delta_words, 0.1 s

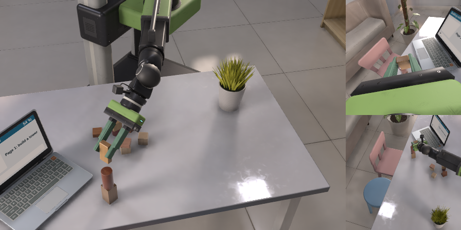R -177 919 821, -49 59 -65, -80 0 60, 34. Camera 1622, 2 68 73, 100 -3 0

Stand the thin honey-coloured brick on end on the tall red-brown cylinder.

R right 1 down 5 near 25 tipaway 1 ccw 5 tipright 1 close 34
